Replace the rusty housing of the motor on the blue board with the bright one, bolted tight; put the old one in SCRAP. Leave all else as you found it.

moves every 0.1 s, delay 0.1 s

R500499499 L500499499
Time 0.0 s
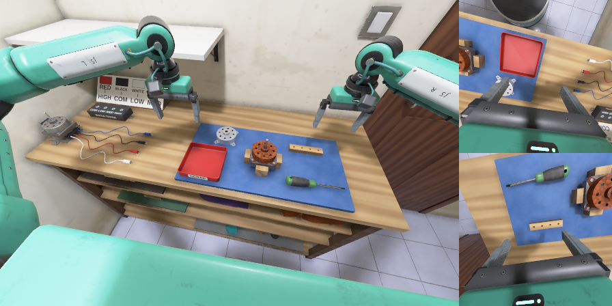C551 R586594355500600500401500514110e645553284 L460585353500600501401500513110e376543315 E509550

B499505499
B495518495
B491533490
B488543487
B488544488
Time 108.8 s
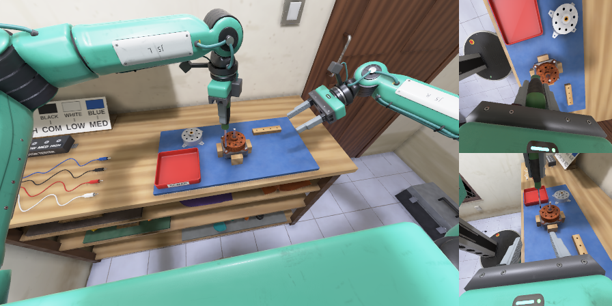C551 R550588353420558484480499598060e652562289 L497581350500600500542500591029e411532313 E490550

L499499499501562500500
L499499499501562500500
L499499498501562500500
L499499498500562500500
L499499499500563500500
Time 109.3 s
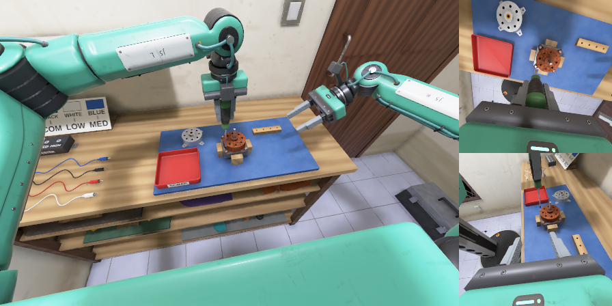C551 R550588353420558484480499598060e652562289 L497581350500600501600500503029e411537314 E490550

L500499499500563500500
L500499499500562500500
L499499498501562500500
L499499498500563500500
L499499499500563500500
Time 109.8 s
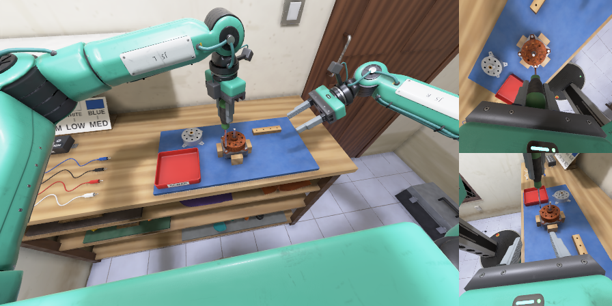C551 R550588353420558484480499598060e652562289 L497581349500600501546501411029e412542315 E490550

L499499499500562500500
L499499499500562500500
L499499498500562500500
L499499499500563500500
L499499499500563500500
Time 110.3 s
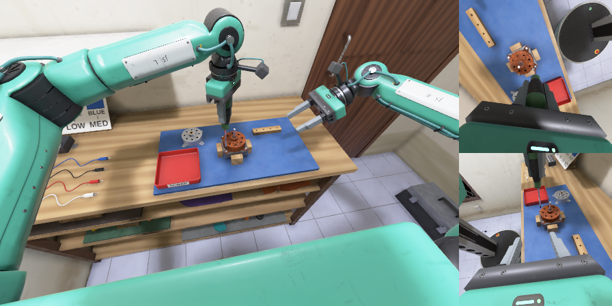C551 R550588353420558484480499598060e652562289 L497581350500600501440501420029e412545315 E490550

L499499499500562500500e499496499
L500499498500558500500e499488498
L499498499500538500500
hold
L499499499
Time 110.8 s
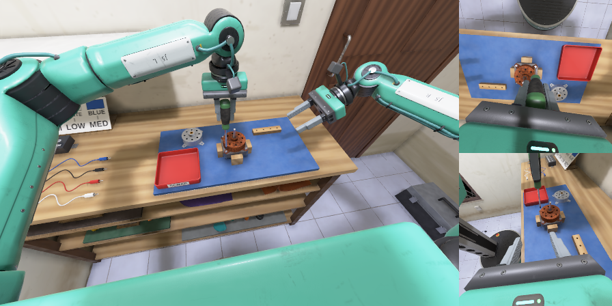C551 R550588353420558484480499598060e652562289 L497582350500600500400500497029e412543315 E490550

hold
L499499498501504500500
L499503498501520500500
L499508499500533499500
L499510499500526500500
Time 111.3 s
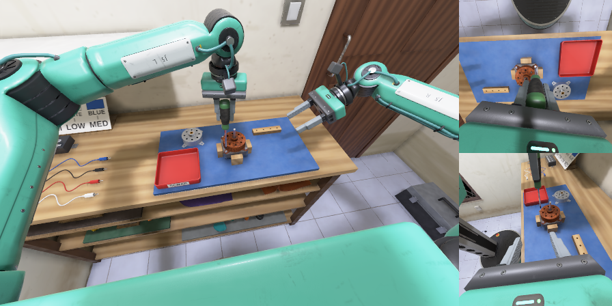C551 R550588353420558484480499598060e652562289 L497583350500600501401500515029e411544315 E490550

L499508499500507500500
L500503499500477500500
L499501499500452500500
L499501499500440500500
L499501499500438500500e500493499
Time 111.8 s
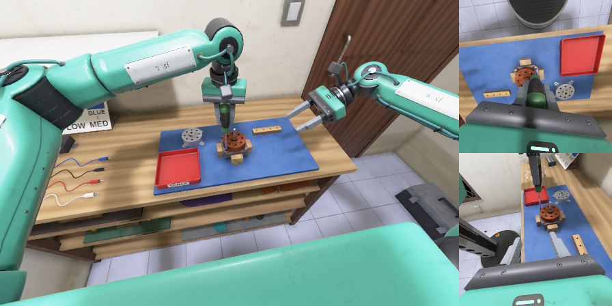C551 R550588353420558484480499598060e652562289 L497585350500600501401500487029e411545315 E490550

L499501499500437500500
L499501499500436500500
L499501499500436500500
L499500499500437500500
L499500499500437500500
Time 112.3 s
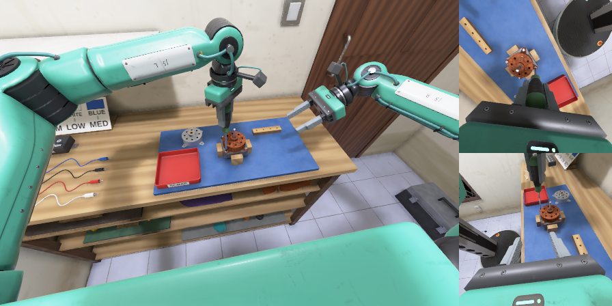C551 R550588353420558484480499598060e652562289 L497585350500600500468500405029e411541315 E490550

L499500499500437500500
L499500499500437500500
L499500499500437500500e501490498
L499500499500437500500
L499500499500438500500
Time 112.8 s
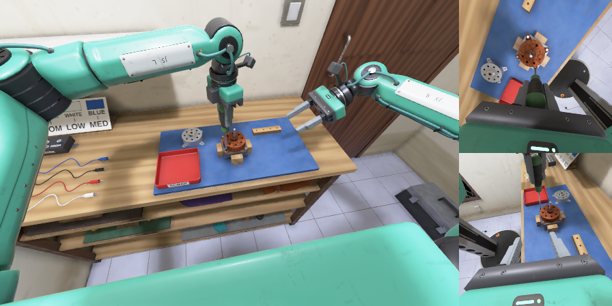C551 R550588353420558484480499598060e652562289 L497585350501600500572500431029e411536314 E490550

L499500499500438500500
L499500499500438500500
L499500499500437501500
L500500499500437501500
L499500499500437500500
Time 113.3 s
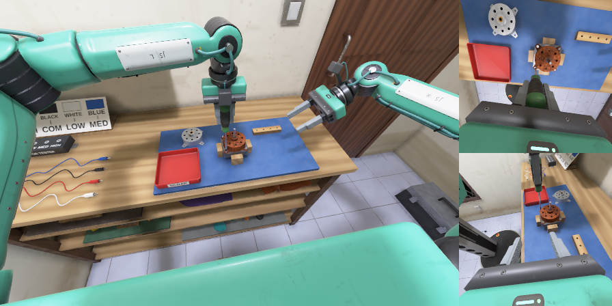C551 R550588353420558484480499598060e652562289 L497585350501600500594499535029e411531312 E490550

L499500499500438500500
L499500499500438500500e503485496
L499498499500442500500
L499492499500462500500
L499486499501489500500
